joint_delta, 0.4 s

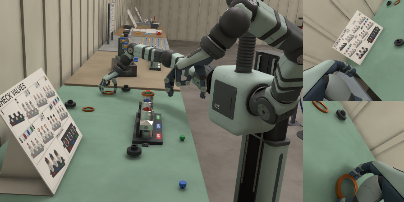R joints 155 83 25 39 63 -27 -122, 366 -720 18, 2 0 -100, 99 -12 2, 52, tips 13 5 104, 20 69 106, 5 70 105, -8 34 50. L joints 162 35 28 64 59 -62 -90, 504 345 315, -1 1 -100, -82 57 1, 66, tips 13 0 105, 20 -79 106, 5 -78 106, -8 -34 55. Torso joints 620. Base. Camera 942 1082 547, -40 -87 -29, -91 41 5

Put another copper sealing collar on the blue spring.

R521444516582555473497485t500506500i500498499m500497499r499501499 L501500500501500500500499t500500500i500500500m500500500r500500500 B500500500
